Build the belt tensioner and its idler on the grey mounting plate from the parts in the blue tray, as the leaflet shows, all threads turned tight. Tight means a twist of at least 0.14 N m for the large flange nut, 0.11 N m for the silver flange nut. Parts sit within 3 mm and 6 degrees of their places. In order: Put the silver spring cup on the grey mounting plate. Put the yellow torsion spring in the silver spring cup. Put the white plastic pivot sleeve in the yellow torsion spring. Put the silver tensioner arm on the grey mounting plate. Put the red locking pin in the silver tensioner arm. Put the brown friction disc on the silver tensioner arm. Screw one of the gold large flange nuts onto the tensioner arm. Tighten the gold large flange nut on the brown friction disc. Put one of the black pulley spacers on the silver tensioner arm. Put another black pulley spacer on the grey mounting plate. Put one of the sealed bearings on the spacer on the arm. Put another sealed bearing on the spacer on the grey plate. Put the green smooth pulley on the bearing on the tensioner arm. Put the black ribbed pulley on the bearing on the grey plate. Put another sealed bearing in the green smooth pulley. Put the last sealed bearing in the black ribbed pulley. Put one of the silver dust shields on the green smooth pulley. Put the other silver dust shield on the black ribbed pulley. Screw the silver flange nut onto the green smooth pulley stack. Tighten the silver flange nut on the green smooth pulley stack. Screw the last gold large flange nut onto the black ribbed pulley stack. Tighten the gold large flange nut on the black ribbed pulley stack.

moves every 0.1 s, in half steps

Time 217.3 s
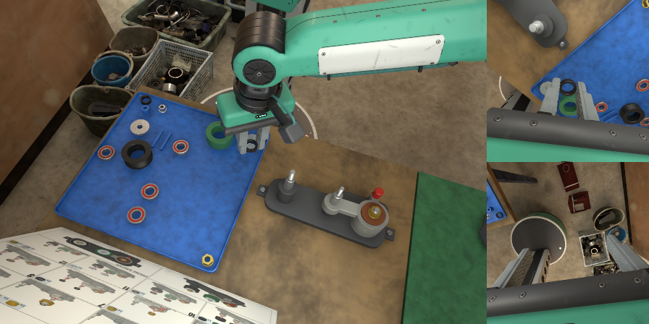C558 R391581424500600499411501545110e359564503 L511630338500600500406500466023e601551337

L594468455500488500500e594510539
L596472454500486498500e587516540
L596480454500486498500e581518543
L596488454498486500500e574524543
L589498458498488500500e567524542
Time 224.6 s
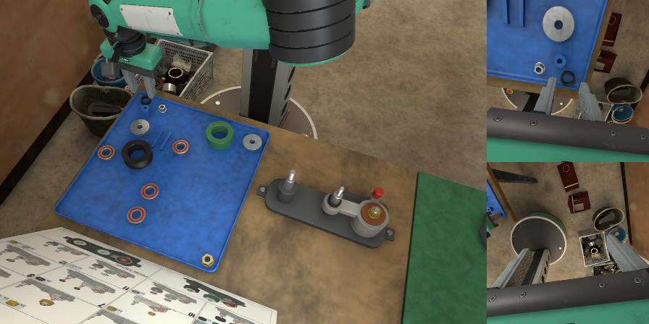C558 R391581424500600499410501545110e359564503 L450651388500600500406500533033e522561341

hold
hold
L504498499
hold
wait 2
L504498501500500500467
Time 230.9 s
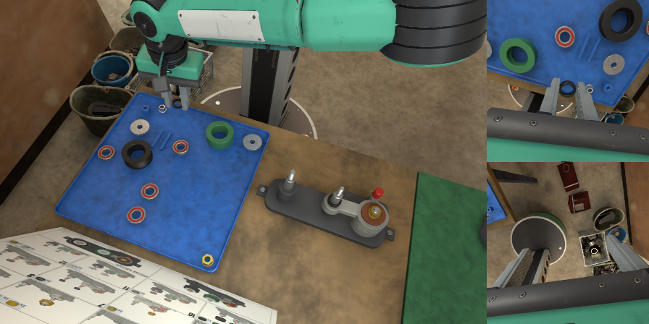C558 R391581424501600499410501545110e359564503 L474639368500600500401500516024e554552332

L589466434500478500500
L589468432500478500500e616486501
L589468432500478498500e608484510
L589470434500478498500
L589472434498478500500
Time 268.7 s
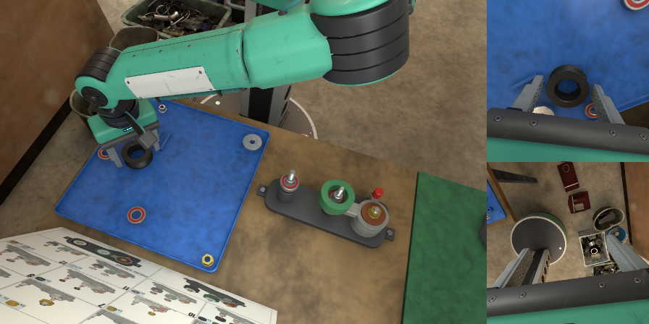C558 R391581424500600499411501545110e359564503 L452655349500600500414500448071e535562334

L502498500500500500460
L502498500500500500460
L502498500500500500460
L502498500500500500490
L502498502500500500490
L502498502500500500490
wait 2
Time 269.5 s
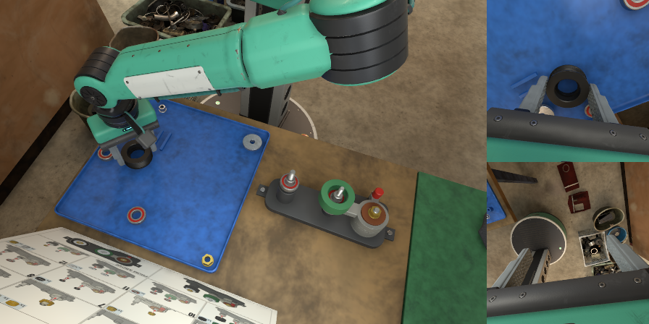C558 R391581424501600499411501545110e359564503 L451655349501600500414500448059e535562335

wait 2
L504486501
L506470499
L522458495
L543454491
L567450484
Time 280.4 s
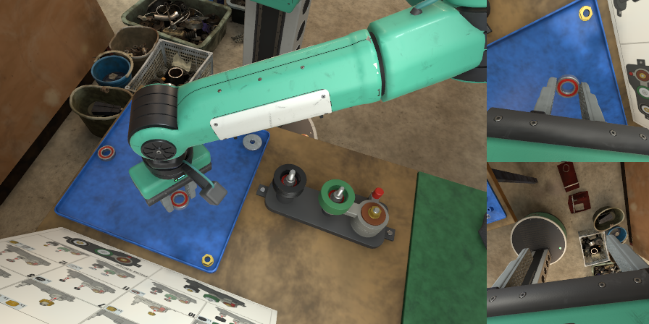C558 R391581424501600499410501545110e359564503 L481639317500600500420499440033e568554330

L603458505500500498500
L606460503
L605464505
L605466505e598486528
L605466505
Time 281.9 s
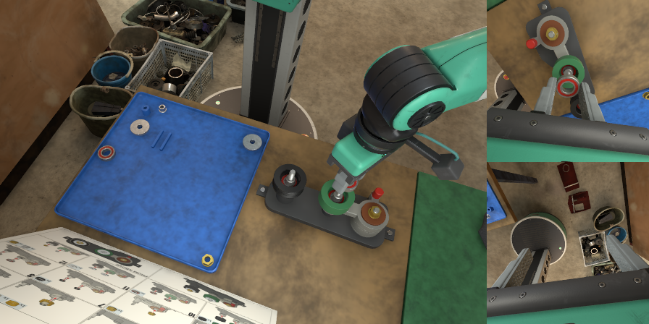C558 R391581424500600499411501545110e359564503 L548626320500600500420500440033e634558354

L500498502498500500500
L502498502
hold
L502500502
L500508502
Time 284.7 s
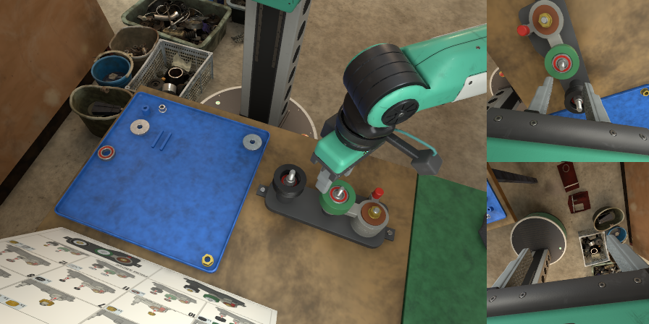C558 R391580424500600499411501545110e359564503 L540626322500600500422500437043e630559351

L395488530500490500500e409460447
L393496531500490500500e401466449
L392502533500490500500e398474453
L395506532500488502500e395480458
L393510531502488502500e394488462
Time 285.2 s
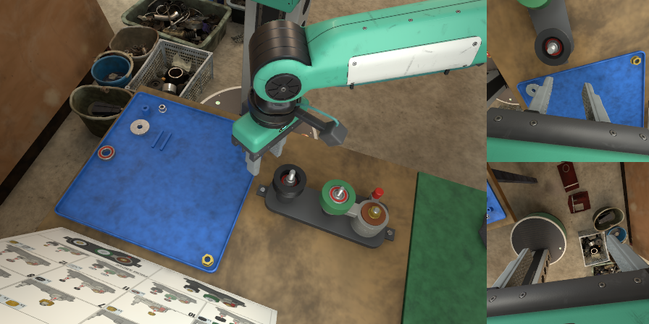C558 R391581424500600499410501545110e359564503 L511627330501600500429501430043e604550338

L395512530502488502500e390488469
L395514532500488502500e387494475
L395516532500488502500e388502479
L395518530500488502500e387506485
L395518530500486500500e385508491
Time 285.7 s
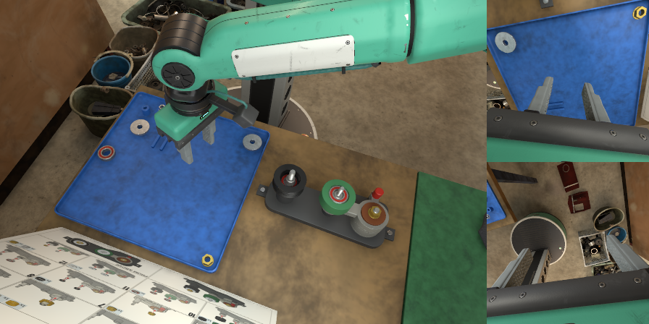C558 R391581424500600499411501545110e359564503 L483631338501600500437501422043e574549332

L397522530500486502500e388512497
L397524530500488502500
L399526529500488502500
L399528529500488502500
L402532527500488502500
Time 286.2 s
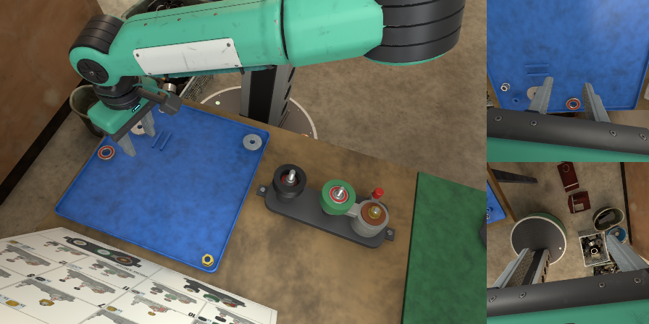C558 R391581424500600499411501545110e359564503 L455638345501600500447501415043e545553333

L404536528500490502500
L412542526500490502500e406534528
L428544521500490502500
L454538512500490502500
L480530506500492502500
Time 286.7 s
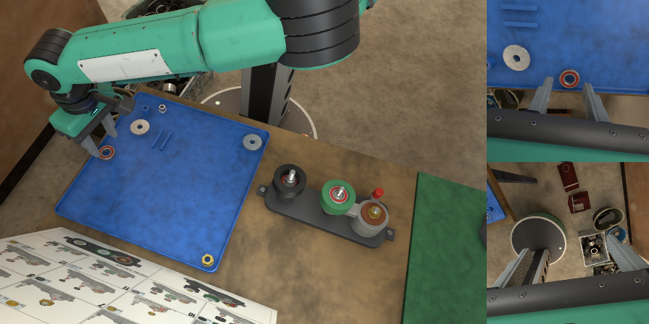C558 R391581424501600499411501545110e359564503 L435649351500600501455501411043e523562340

L496514499
hold
hold
hold
L502506500
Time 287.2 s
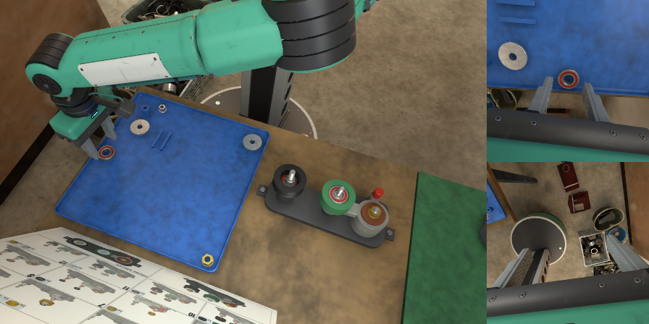C558 R391581424500600499411501545110e359564503 L435651351500600500456500410043e522563340

L502514500
L504520499498500500500
L504522499
L502518500
L502512500
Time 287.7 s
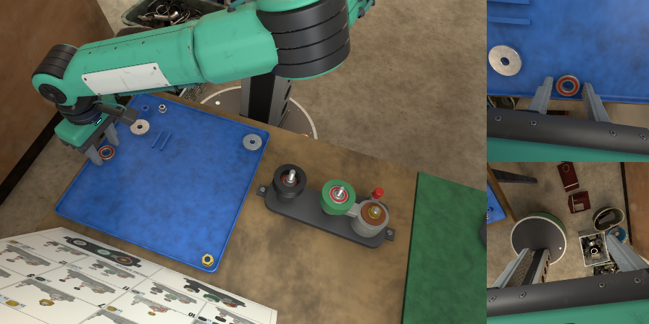C558 R391581424501600499411501545110e359564503 L435656350500600499456500410043e521566340

hold
hold
L502498500500498500460
L502498500500498500460
L502498502500500500460
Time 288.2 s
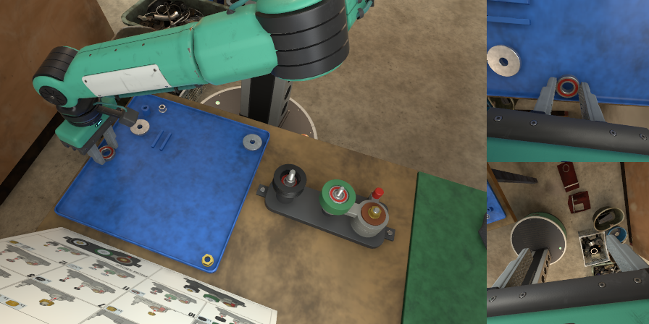C558 R391581424500600499411501545110e359564503 L435656350500600500457500410033e521567340

hold
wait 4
L504484501
L506470499
L526460494
L552456489
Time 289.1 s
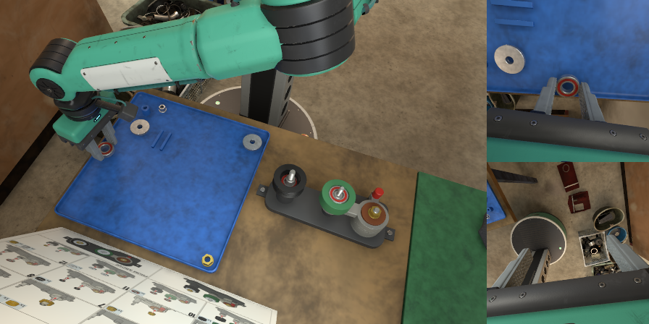C558 R391581424501600499411501545110e359564503 L437652350500600499456500410033e524563339

L576454482
L591454479
L599456477e591462477
L602458476e594464482
L602460476e597470487
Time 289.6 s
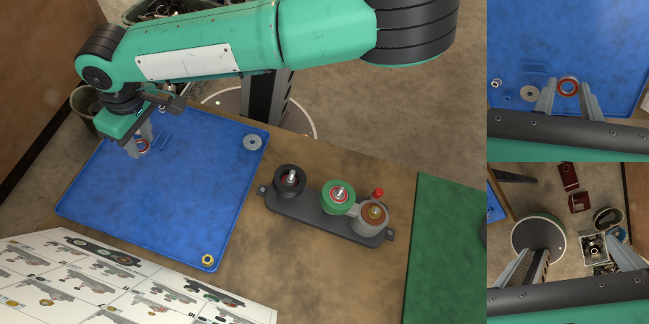C558 R391581424501600499410501545110e359564503 L460640344500600499457499410033e547553333

L604464476e598476491
L604466476e599480496
L604466476e602482500
L606466475
L606468475
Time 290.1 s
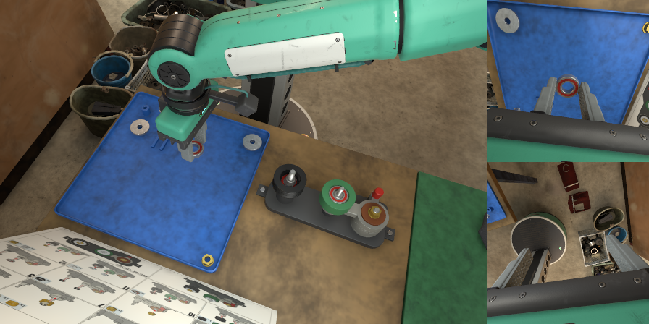C558 R391581424501600499410501545110e359564503 L486631338500600500457500410033e575547332

L606472475
L606474475e601496523
L606474475
L604478476
L599486477
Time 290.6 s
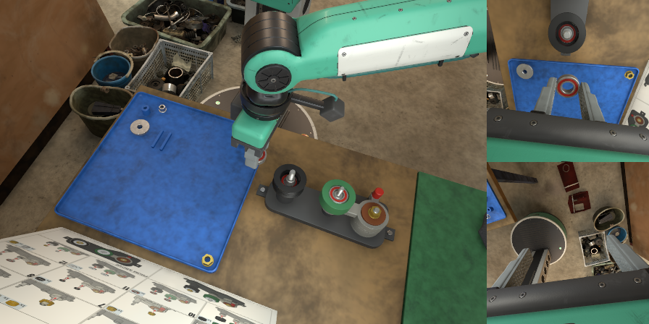C558 R391581424501600499411501545110e359564503 L514625331500600500457500410033e604548339

L586494480
L560504487e549512521
L534512493
L513508497
hold
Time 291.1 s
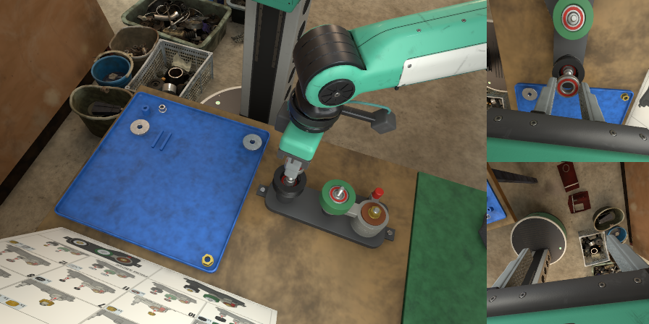C558 R391581424500600499411501545110e359564503 L527626328500600500457500410033e617551344

hold
hold
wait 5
L502508502
L502518502
L502530500
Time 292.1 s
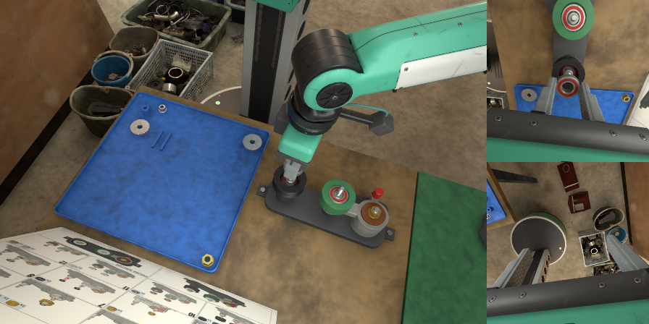C558 R391581424500600499411501545110e359564503 L527628328500600500457500410033e616552344

L502538500
L502536500
L502528502498500500500
L500518502
L500512502
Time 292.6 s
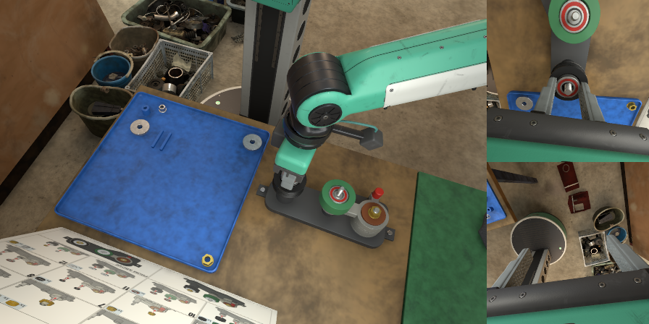C558 R391581424500600499411501545110e359564503 L527636328501600500457500410033e615555342

L502506500
hold
hold
hold
L502500502500500500510
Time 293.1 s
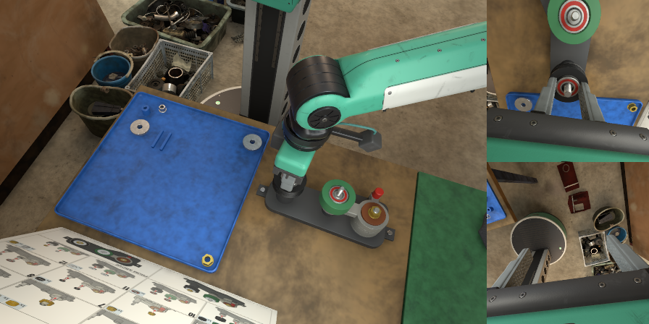C558 R391581424500600499411501545110e359564503 L527637327501600500457500410033e615555342

hold
hold
hold
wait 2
L502486500
L502472502
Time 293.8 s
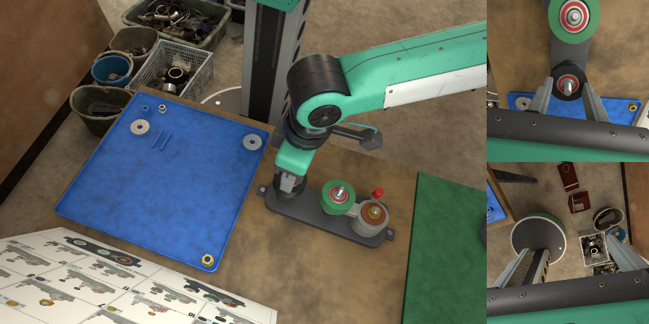C558 R391581424500600499411501545110e359564503 L527635327501600500457500410043e615555342

L499454506500498500500e501478506
L495448515500494500505e497474505
L482458537500484500500e485472501
L470480559500476500500
L466502570500470500500
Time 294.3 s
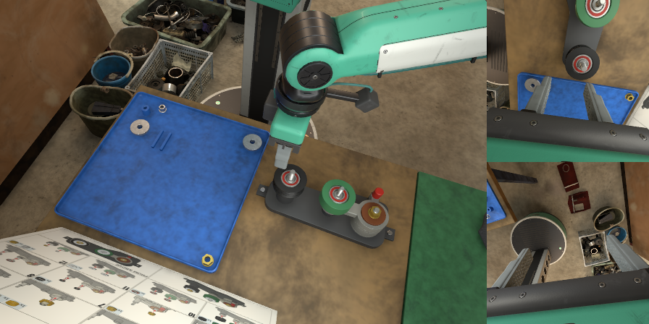C558 R391581424500600499411501545110e359564503 L522627336501600500469500405048e613549343

L463518574500468500500
L465532572500466500500
L466542568500464502500
L470552563502464502500
L474558554502464500500e440512474
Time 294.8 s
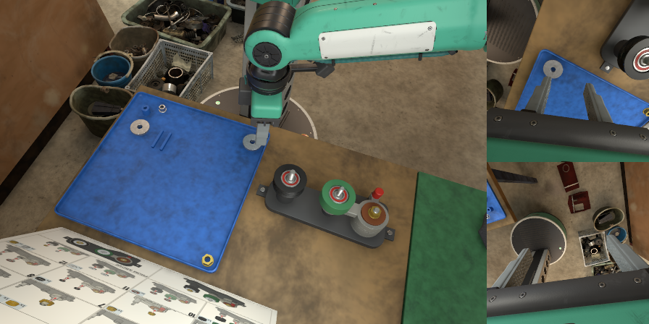C558 R391581424500600499411501545110e359564503 L513637354501600500501500400048e600549337

L481564541500466500500e442516477
L487564530500468502500e453524481
L494548517500470502500e474526486
L500530508500474502500e485520493
L503514503500484500500
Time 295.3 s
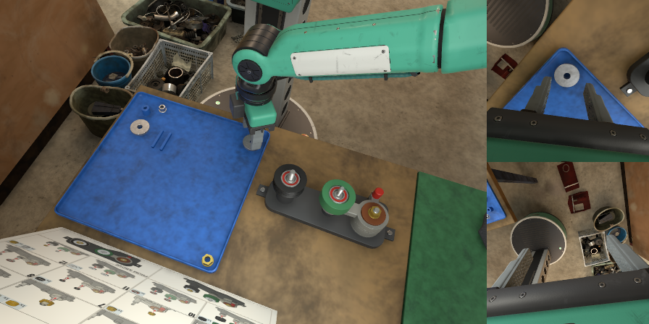C558 R391581424500600499410501545110e359564503 L511650359501600500527500404048e589554333

L502504502
hold
hold
L502506500500502502500
L503516503500506502500
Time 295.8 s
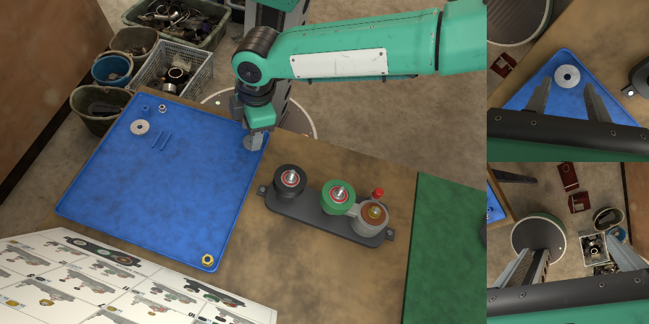C558 R391581424500600499411501545110e359564503 L510652359500600500527500404048e589555332

L503524505500508500500
L501528504500508500500
L502522502
L502514502
hold
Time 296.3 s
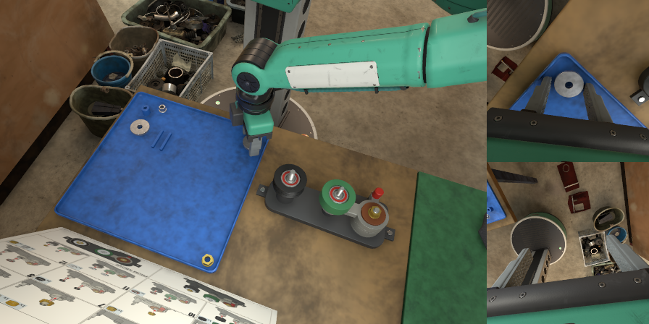C558 R391581424500600499411501545110e359564503 L510657360500600500523500403048e587558331

hold
hold
L502500500500500500460
L502500500500500500460
L502498500500500500460
L502498500500500500490
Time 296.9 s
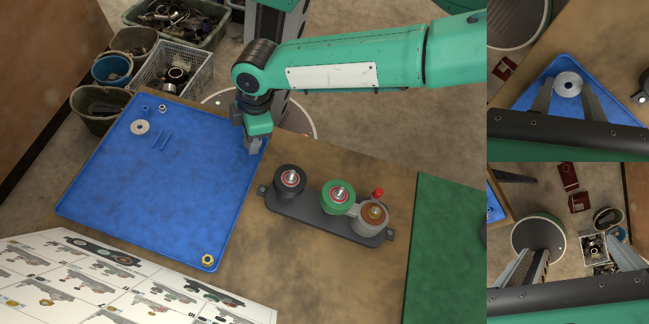C558 R391581424500600499411501545110e359564503 L510657360500600500523500403040e587558331

L502498500500500502490
L504500501500500502490
L504500501500500500500
L502498502
hold
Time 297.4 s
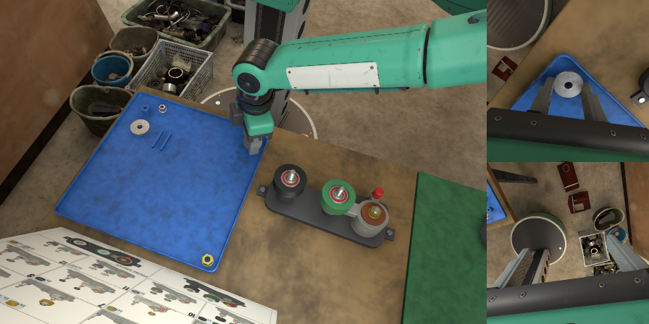C558 R391581424500600499411501545110e359564503 L511657360500600500523500403040e587559331

hold
hold
L502484500
L504466499
L510440492e532464513
L520420484e546454523
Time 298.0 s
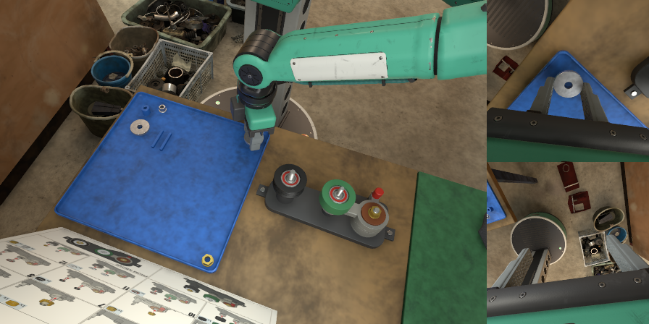C558 R391581424501600499411501545110e359564503 L511651359500600500523500403040e590555333

L534412467e569458530
L547418453e584472535
L557428439e590488538
L564440432e585496542
L567450429
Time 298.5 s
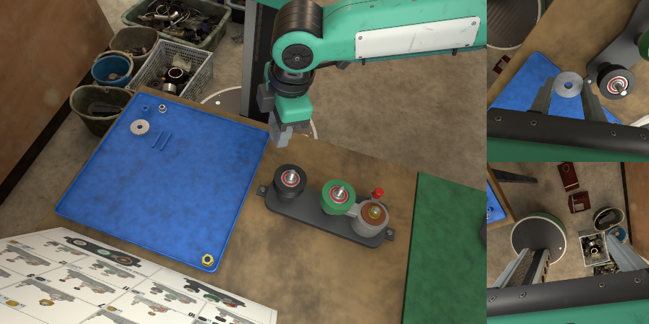C558 R391581424501600499411501545110e359564503 L523630346499600500523500403040e612548343

L570460425
L572468424
L572478424
L568492427e541518526
L560504435
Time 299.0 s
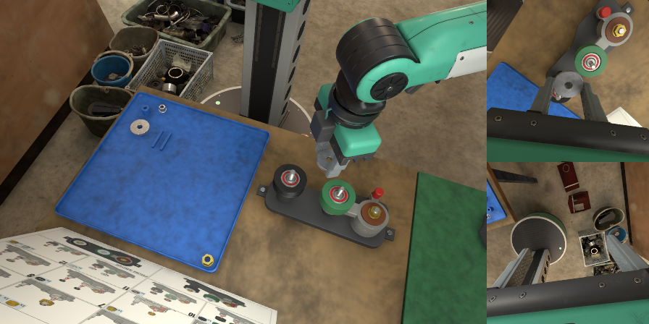C558 R391581424500600499411501545110e359564503 L541623326499600501523501403040e630554352

L540514458
L521518480
L508512494e497514495
hold
hold
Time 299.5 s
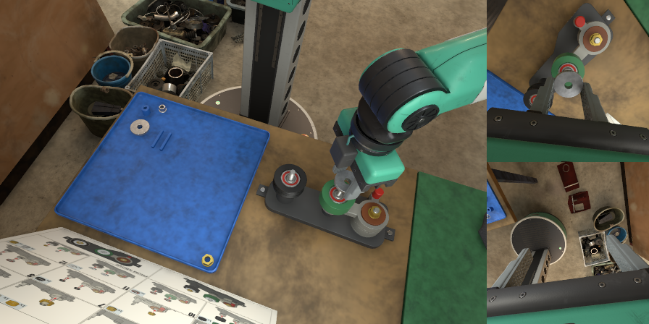C558 R391581424500600499411501545110e359564503 L547627320500600500523500403040e633558353

L502498502
L502500502
L500508502498500500500
L500518502496500499500
L500522502
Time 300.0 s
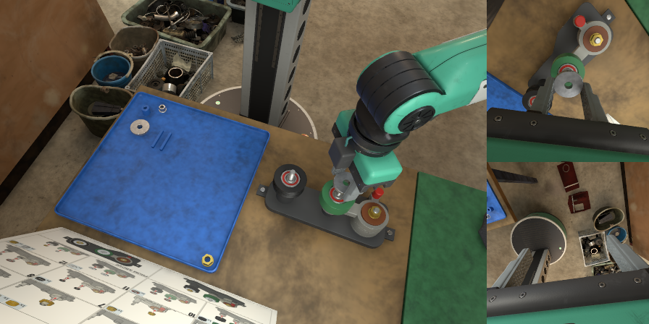C558 R391581424500600499411501545110e359564503 L547629320501600499523499403040e633558353

L500522502498500502500
L500526502
L502530502
L502526502
L502518500
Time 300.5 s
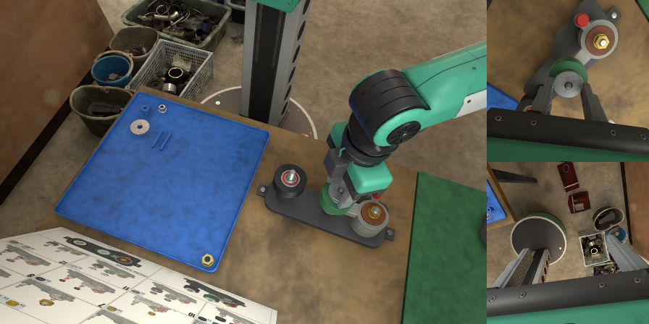C558 R391581424500600499411501545110e359564503 L547636320500600498523498403040e632560352

L502508502
hold
hold
hold
L500500500500500500510
